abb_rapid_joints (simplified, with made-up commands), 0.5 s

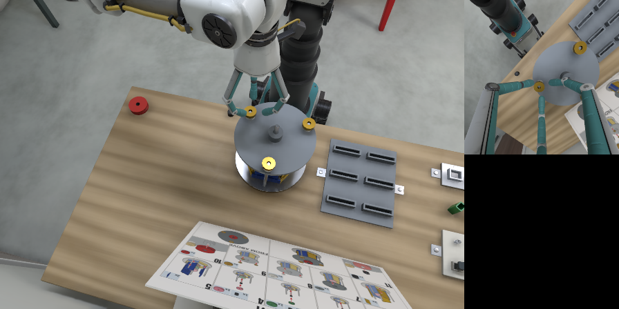R joints 96 31 -78 109 -85 101 -122, 428 -26 173, 0 1 -100, 93 35 0, 38, tips 0 -26 199, 22 12 199, -22 13 200. Torso joints 293. Camera 782 75 738, -37 -17 -91, -35 94 -3
MoveAbsJ [95.9,31.0,-78.5,109.4,-85.2,100.8,-121.8], v10, fine, tool0;
g_MoveTo 38.0;
Set_thumb [0.0,-25.6,199.1];
Set_index [22.1,12.1,199.5];
Set_middle [-21.8,12.9,199.6];
Set_torso [293.5];

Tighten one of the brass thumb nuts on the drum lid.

MoveAbsJ [93.6,32.1,-79.5,110.4,-87.9,99.9,-135.0], v60, fine, tool0;
g_MoveTo 37.7;
Set_thumb [0.0,-25.2,199.0];
Set_index [21.3,11.7,199.4];
Set_middle [-21.6,13.2,199.6];
